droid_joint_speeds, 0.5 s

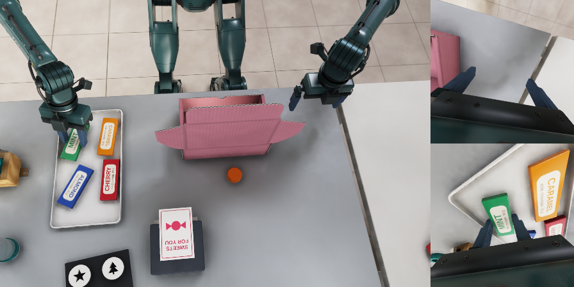R joints 91 64 -103 98 73 -67 55, 523 -377 799, 31 -10 -95, 29 96 -1, 42. L joints 89 50 -85 92 90 -94 41, 501 272 872, 0 0 -100, 0 100 0, 110. Torso joints 286. Base. Camera 907 -75 1635, -38 9 -92, 10 99 5

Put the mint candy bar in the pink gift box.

[0.22, -0.13, 0.10, 0.20, 0.11, -0.32, 0.15, 0.65, 0.00, 0.00, 0.00, 0.00, 0.00, 0.00, 0.00, 0.00, 0.000, 0.000, 0.000, 0.000]
